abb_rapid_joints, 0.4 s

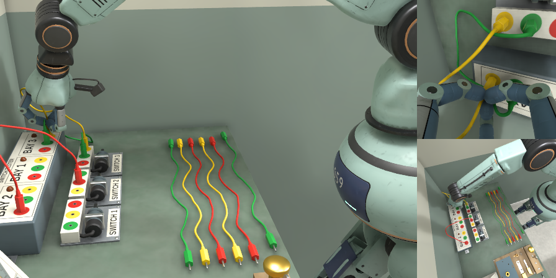R joints 11 48 71 -27 38 -55, 650 -209 89, 23 -35 -91, 48 85 -21, 2, tips 0 -10 132, 6 3 129, -9 5 132. Torso joints 273. Base. Camera 455 749 483, -14 -90 -42, -99 15 0
MoveAbsJ [11.2,48.4,70.9,-26.8,38.0,-54.5], vmax, fine, tool0;
g_MoveTo 1.7;
Set_thumb [0.0,-10.1,131.9];
Set_index [5.7,2.6,129.1];
Set_middle [-8.8,5.1,132.0];
Set_torso [272.6];
Set_base [0.0,0.0,0.0];

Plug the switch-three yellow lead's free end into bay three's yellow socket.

MoveAbsJ [11.3,47.8,70.9,-26.1,38.9,-55.3], vmax, fine, tool0;
g_MoveTo 5.0;
Set_thumb [0.0,-13.4,131.6];
Set_index [10.7,6.2,131.4];
Set_middle [-10.7,5.8,131.3];
Set_base [-0.1,-0.1,0.0];
